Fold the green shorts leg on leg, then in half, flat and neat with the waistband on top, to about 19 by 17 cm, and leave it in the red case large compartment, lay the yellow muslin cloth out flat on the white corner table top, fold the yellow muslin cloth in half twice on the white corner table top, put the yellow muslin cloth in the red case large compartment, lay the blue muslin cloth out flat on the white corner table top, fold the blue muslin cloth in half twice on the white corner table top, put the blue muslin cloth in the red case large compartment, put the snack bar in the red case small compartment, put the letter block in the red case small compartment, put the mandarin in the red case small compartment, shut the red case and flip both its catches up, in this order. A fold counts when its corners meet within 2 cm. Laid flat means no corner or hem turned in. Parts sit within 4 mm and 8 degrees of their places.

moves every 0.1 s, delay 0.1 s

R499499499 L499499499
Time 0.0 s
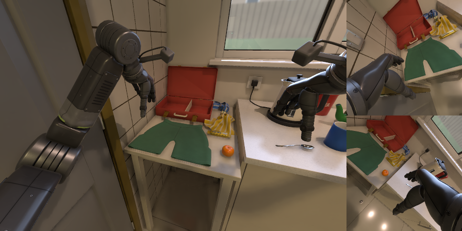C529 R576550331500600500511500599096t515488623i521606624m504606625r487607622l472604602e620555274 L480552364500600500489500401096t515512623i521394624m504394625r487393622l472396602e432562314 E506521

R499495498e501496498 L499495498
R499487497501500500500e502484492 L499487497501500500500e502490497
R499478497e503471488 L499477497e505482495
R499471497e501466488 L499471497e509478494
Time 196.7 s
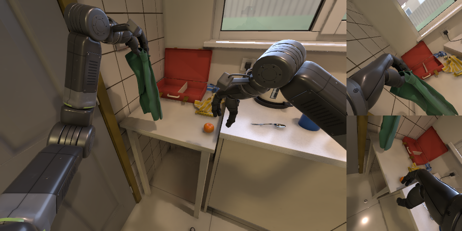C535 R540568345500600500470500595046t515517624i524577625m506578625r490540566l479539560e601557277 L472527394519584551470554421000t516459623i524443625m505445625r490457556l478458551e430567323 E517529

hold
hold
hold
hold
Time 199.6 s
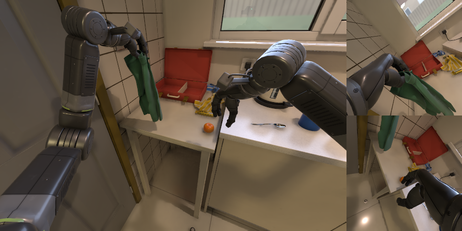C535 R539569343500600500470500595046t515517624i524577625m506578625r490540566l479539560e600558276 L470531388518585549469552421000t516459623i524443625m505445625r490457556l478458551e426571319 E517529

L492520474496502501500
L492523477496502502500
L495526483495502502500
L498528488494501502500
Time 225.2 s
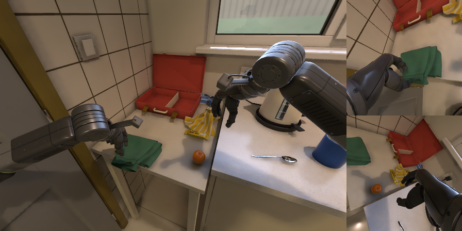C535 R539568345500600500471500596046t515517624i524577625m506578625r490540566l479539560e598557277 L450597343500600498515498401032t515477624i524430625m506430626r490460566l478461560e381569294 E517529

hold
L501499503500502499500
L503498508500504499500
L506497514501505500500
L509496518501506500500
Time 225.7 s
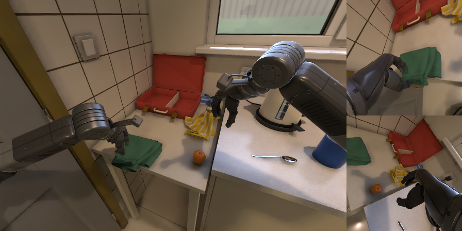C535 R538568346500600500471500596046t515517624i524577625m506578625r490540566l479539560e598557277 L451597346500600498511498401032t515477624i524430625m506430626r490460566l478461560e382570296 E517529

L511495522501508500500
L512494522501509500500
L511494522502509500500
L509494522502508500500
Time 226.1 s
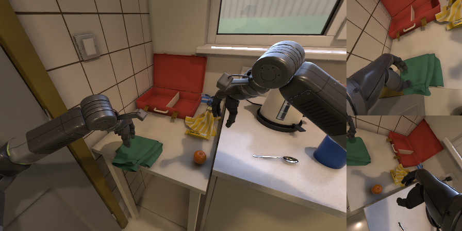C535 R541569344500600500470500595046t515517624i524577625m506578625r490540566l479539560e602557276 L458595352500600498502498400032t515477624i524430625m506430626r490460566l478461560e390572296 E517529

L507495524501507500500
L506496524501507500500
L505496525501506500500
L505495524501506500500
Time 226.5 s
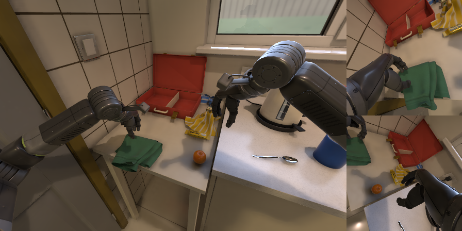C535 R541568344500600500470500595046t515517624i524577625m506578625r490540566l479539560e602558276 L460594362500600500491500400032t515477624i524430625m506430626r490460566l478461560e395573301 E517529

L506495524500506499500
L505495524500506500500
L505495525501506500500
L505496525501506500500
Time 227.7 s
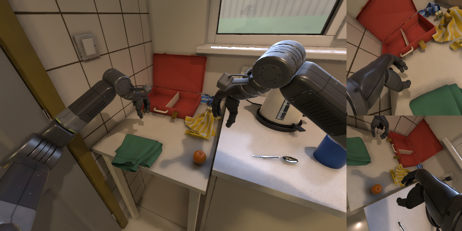C535 R541568344500600500470500595046t515517624i524577625m506578625r490540566l479539560e602557276 L465591390500600500470500405032t515477624i524430625m506430626r490460566l478461560e409571311 E517529

L501498499500500500500
hold
hold
Le504505501
Le510515502
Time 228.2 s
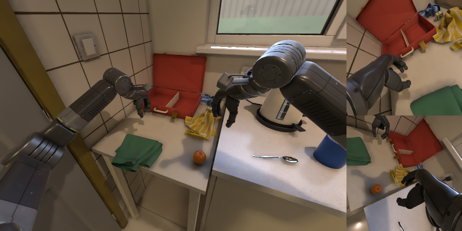C535 R541568344500600500470500595046t515517624i524577625m506578625r490540566l479539560e602557276 L465591390500600500470500405032t515477624i524430625m506430626r490460566l478461560e410572312 E517529

Le516523503
Le520526503
Le523525502
L500498499e525524502
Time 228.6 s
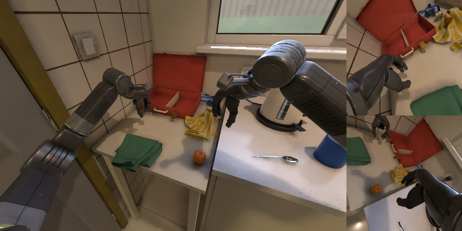C535 R541568344500600500470500595046t515517624i524577625m506578625r490540566l479539560e602557276 L465590390501600500470500405032t515477624i524430625m506430626r490460566l478461560e417581312 E517529

Le528523502
Le530522502
Le532519502
Le533517501
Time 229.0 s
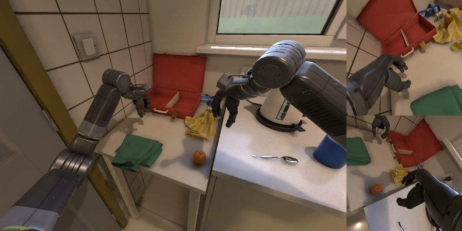C535 R541568344500600500470500595046t515517624i524577625m506578625r490540566l479539560e602557276 L465591390501600500470500405032t515477624i524430625m506430626r490460566l478461560e428590313 E517529

Le534514501
Le534511500
Le525507500
hold
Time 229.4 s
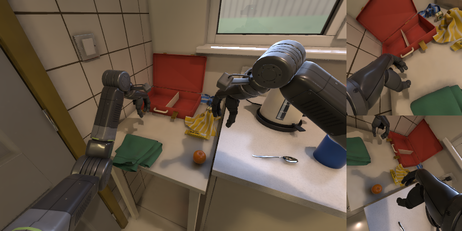C535 R541568344500600500470500595046t515517624i524577625m506578625r490540566l479539560e602557276 L465591390501600500470500405032t515477624i524430625m506430626r490460566l478461560e440595313 E517529

hold
hold
L498499494501500500500
L495500489502500499500
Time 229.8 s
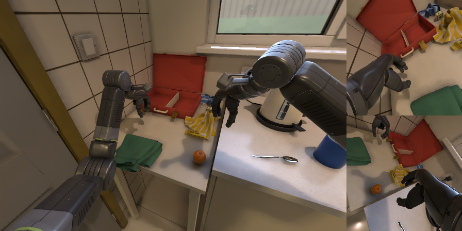C535 R541568344500600500470500595046t515517624i524577625m506578625r490540566l479539560e602557276 L465591389501600500470500405032t515477624i524430625m506430626r490460566l478461560e441595313 E517529

L492502484503501499500
L490503481504501499500
L489505478505501499500
L488506477505501499500
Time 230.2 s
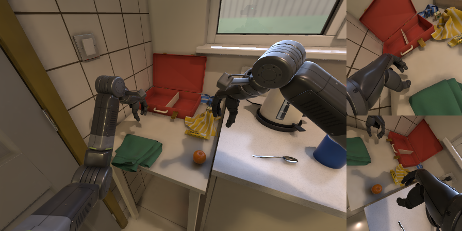C535 R541568344500600500470500595046t515517624i524577625m506578625r490540566l479539560e602557276 L461592383502600506469506405032t515477624i524430625m506430626r490460566l478461560e436603308 E517529

L488507476504502498500
L489508477504502498500
L490510478505501499500
L490511478505501499500
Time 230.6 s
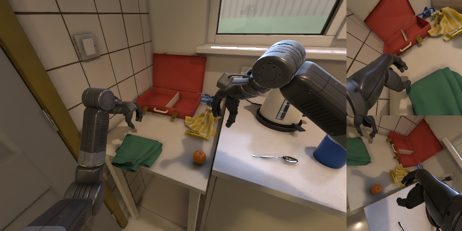C535 R541568344500600500470500595046t515517624i524577625m506578625r490540566l479539560e602557276 L456596374504599513467514407032t515477624i524430625m506430626r490460566l478461560e431612299 E517529

L490511478504501498500
L491511479504502498500
L491512479505502499500
L492512479505502499500
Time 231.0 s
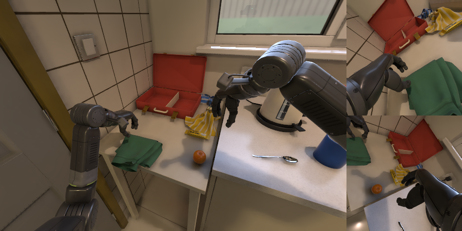C535 R541568344500600500470500595046t515517624i524577625m506578625r490540566l479539560e602557276 L452601366507598519465521408032t515477624i524430625m506430626r490460566l478461560e428619289 E517529

L492514478504502498500
L493516479504502498500
R501499499 L494518484503502499500e501516472
L497517491502501499500
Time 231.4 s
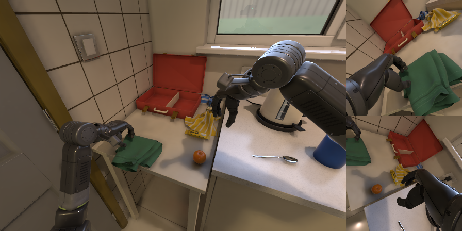C535 R541568344500600500470500595046t515517624i524577625m506578625r490540566l479539560e602557276 L449608359510596525464527411032t515477624i524430625m506430626r490460566l478461560e426626277 E517529

L499515496
L500512498
L500506498
hold
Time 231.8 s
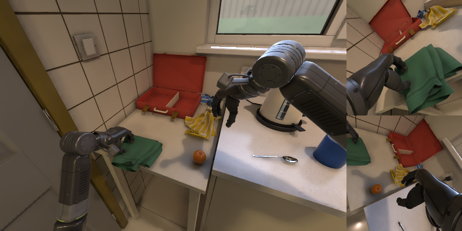C535 R541568344500600500470500595046t515517624i524577625m506578625r490540566l479539560e602557277 L449613358511596525464527411032t515477624i524430625m506430626r490460566l478461560e427629272 E517529

hold
L501499499t501500500
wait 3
L501499500t501501500
hold
hold
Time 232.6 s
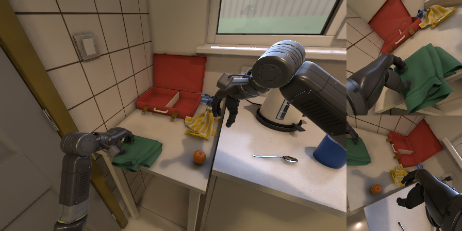C535 R541568344500600500470500595046t515517624i524577625m506578625r490540566l479539560e602557277 L449613358511596525464527411032t515477624i524430625m506430626r490460566l478461560e427629272 E517529

L501498499t500501500
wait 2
L500499500
L500499502
L500499504501501500500
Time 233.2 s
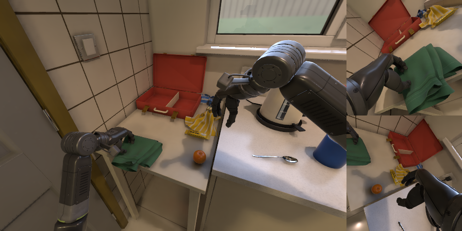C535 R541568344500600500470500595046t515517624i524577625m506578625r490540566l479539560e602557277 L449613359511596525464527411032t515477624i524430625m506430626r490460566l478461560e427629273 E517529

L499499506t500499500
L499499507
L499499507
L499498507
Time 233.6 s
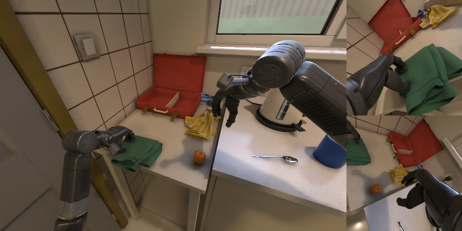C535 R541568344500600500470500595046t515517624i524577625m506578625r490540566l479539560e602557277 L448613361511596526463528411032t515477624i524430625m506430626r490460566l478461560e427628274 E517529

L499498507
L499499507
L499499506
L499499507
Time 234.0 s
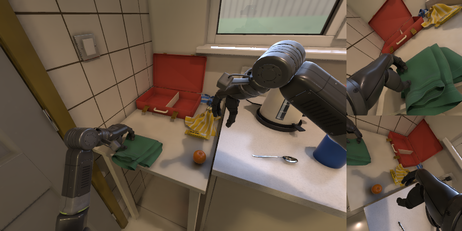C535 R541568344500600500470500595046t515517624i524577625m506578625r490540566l479539560e602557277 L448613365511596526463528411032t515477624i524430625m506430626r490460566l478461560e427627276 E517529

L500499507
L500499505
L500499503t499499500
hold
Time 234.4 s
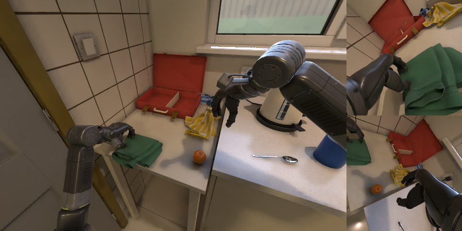C535 R541568344500600500470500595046t515517624i524577625m506578625r490540566l479539560e602557277 L447613367511596526463528411032t515477624i524430625m506430626r490460566l478461560e427626278 E517529

L500499500
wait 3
L501498501
L502498504
L503498506500500501500
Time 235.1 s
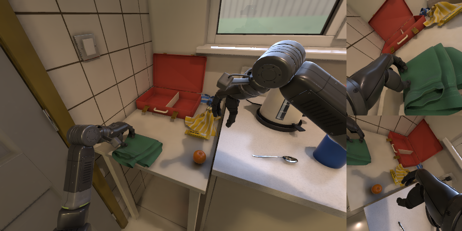C535 R541568344500600500470500595046t515517624i524577625m506578625r490540566l479539560e602557277 L447613368511596526463528411032t515477624i524430625m506430626r490460566l478461560e427626279 E517529

L503498506
L503496504499500501500
L503493503498500500500
L503490502498500501500t501500500
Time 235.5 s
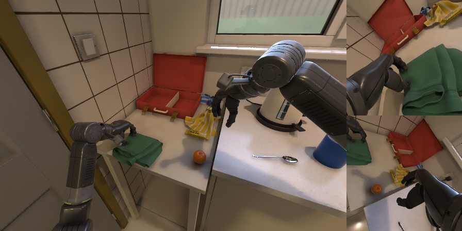C535 R541568344500600500470500595046t515517624i524577625m506578625r490540566l479539560e602557276 L448613370510596525463526411032t514477624i524430625m506430626r490460566l478461560e427624282 E517529

L504488501498500501500
L505488501498500501500
L505489502498500501500
L505490502498500501500
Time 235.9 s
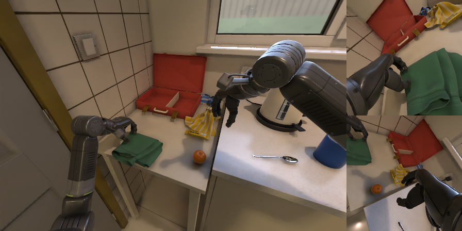C535 R541568344500600500470500595046t515517624i524577625m506578625r490540566l479539560e602557276 L450609371509597521462523410031t515476624i524430625m506430626r490460566l478461560e427621287 E517529

L505491502498500501500
L505491503497500501500
L506491503497500501500
L507491503498500501500
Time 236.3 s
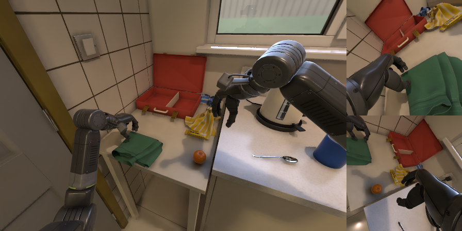C535 R541568344500600500470500595046t515517624i524577625m506578625r490540566l479539560e602557276 L452605373507598517462519409031t515476624i524430625m506430626r490460566l478461560e428618291 E517529

L507491503498500501500
L507492503498500501500
L507491504498500501500
L508492504498500501500
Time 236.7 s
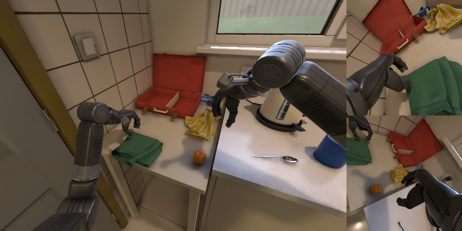C535 R541568344500600500470500595046t515517624i524577625m506578625r490540566l479539560e602557276 L454603374506599515462516409031t515476624i524430625m506430626r490460566l478461560e429615295 E517529

L509492504498500501500
L509493505498500501500
L509494505497500501500
L509493505497500501500
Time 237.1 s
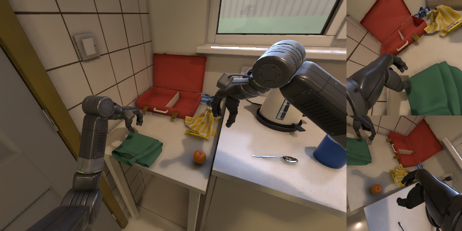C535 R541568344500600500470500595046t515517624i524577625m506578625r490540566l479539560e602557276 L457600377505599511462512408031t515476624i524430625m506430626r490460566l478461560e432611300 E517529

L510494505498500501500
L510494505498500501500
L509495504498500501500
L508496503
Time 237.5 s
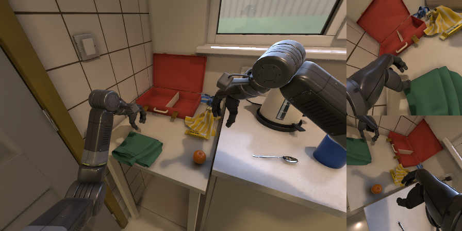C535 R541568344500600500470500595046t515517624i524577625m506578625r490540566l479539560e602557276 L461599379503600508462508408031t515476624i524430625m506430626r490460566l478461560e434608303 E517529

L506497502499500501500
hold
L501498500
hold
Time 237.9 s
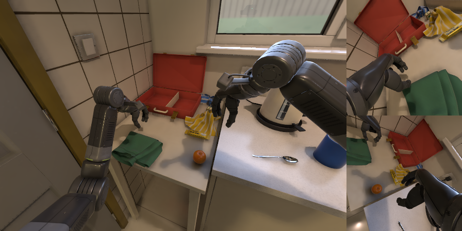C535 R541568344500600500470500595046t515517624i524577625m506578625r490540566l479539560e602557276 L463598380502600506461506408031t515476624i524430625m506430626r490460566l478461560e435607304 E517529

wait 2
L501501498499500500500t500505500i500495500m500495500
L502504496498500501500t500507500i500493500m500493500
L502509494496501502500
L503512493495501502500
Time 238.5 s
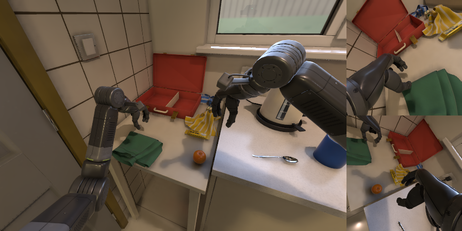C535 R541568344500600500470500595046t515517624i524577625m506578625r490540566l479539560e602557276 L463600379501600503461503408044t515482624i524424625m506424626r490460566l478461560e435607304 E517529

L503514493494501503500
L503514493494501503500
L503514493494501503500
L503513493494501502500
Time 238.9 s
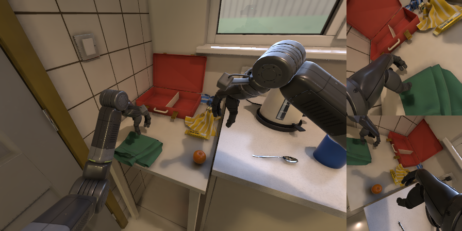C535 R541568344500600500470500595046t515517624i524577625m506578625r490540566l479539560e602557276 L464606376497600495460494409045t515483624i524423625m506423626r490460566l478461560e436608303 E517529

L502510494495501502500
L502507495497501501500
L501503497498501501500
hold
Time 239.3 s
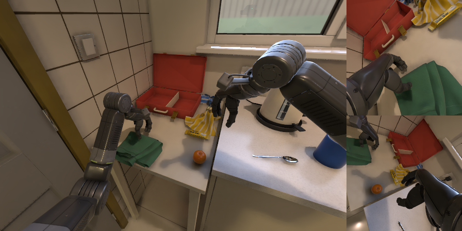C535 R541568344500600500470500595046t515517624i524577625m506578625r490540566l479539560e602557276 L464610374495599489459488410045t515483624i524423625m506423626r490460566l478461560e436609303 E517529

hold
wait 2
L501500499
L501502499
L501503499
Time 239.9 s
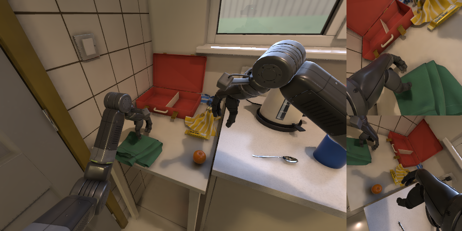C535 R541568344500600500470500595046t515517624i524577625m506578625r490540566l479539560e602557276 L464611375495599489459488410045t515483624i524423625m506423626r490460566l478461560e436609303 E517529

L500503499
L500503499
L500503498
L500503498
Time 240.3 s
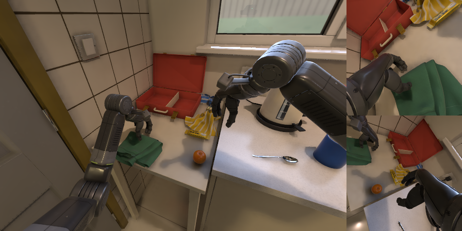C535 R541568344500600500470500595046t515517624i524577625m506578625r490540566l479539560e602557276 L464612375495599489459488410045t515483624i524423625m506423626r490460566l478461560e436610302 E517529

L501503499
L501503499e504503498
L501503499
L500503498
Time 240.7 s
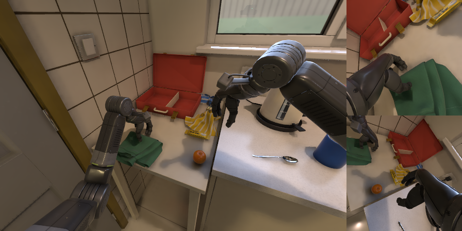C535 R541568344500600500470500595046t515517624i524577625m506578625r490540566l479539560e602557276 L464614375495599489459488410045t515483624i524423625m506423626r490460566l478461560e436611301 E517529

L500503499
L500503499
L500503499
L501503499
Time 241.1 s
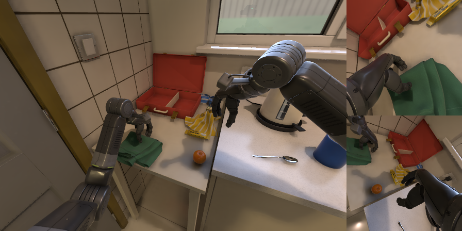C535 R541568344500600500470500595046t515517624i524577625m506578625r490540566l479539560e602557276 L464616375495599489459488410045t515483624i524423625m506423626r490460566l478461560e436612301 E517529

L501503499
L500503499500499500500
L500499499500500500500
hold
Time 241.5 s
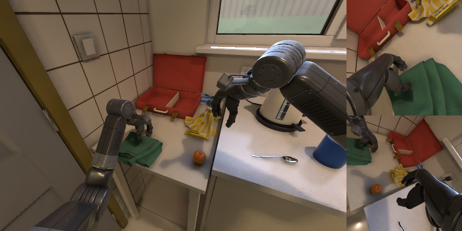C535 R541568344500600500470500595046t515517624i524577625m506578625r490540566l479539560e602557276 L464617375495599489459488410045t515483624i524423625m506423626r490460566l478461560e436612300 E517529

L501499499
hold
hold
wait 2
L500500498502499499500
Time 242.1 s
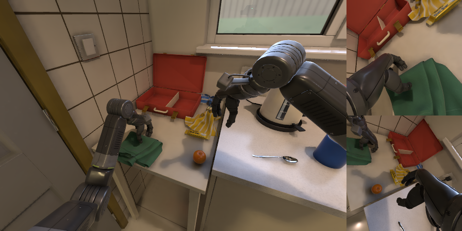C535 R541568344500600500470500595046t515517624i524577625m506578625r490540566l479539560e602557276 L465616375495599489459488410045t515484624i524423625m506423626r490460566l478461560e436612301 E517529

L500501497505499498500t500499500
L500501498505500498500
hold
L500502499
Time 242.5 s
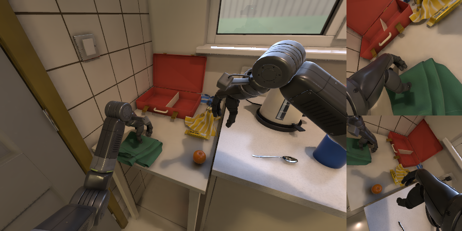C535 R541568344500600500470500595046t515517624i524577625m506578625r490540566l479539560e602557277 L465616375497600494459493409045t514483624i524423625m506423626r490460566l478461560e436614299 E517529

L500503499
hold
Lt501498500i500502500m500502500
L500502498t501496500m500502499
L499502497t501499500i500501500m500502500
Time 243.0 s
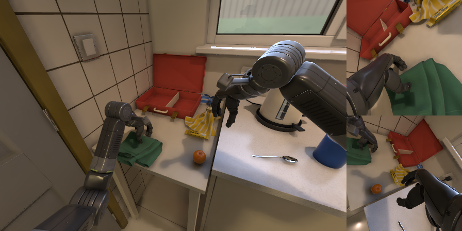C535 R541568344500600500470500595046t515517624i524577625m506578625r490540566l479539560e602557277 L464617375497600494459493409043t514483624i524424625m506424625r490460566l478461560e436614299 E517529

L499502496t501499500i500501500m500501500
L499502496t501493499i500504499m500504499r500500499l501500499
L499502496t501497500i500504500m500504500r499500500l501500500
L499502496t501497500i500504500m500504500r500500501
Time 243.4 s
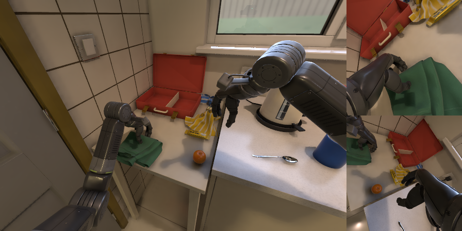C535 R541568344500600500470500595046t515517624i524577625m506578625r490540566l479539560e602557277 L464617374497600494459493409036t514479624i524428625m506428625r490460566l479461559e435614298 E517529

L499501496t501497501i500503501m500504501
L499502496t501496501i500504500m500505500
L499502496t501498501i500505500m500505500
L499502496t501497501i500506500m500505500r500500499
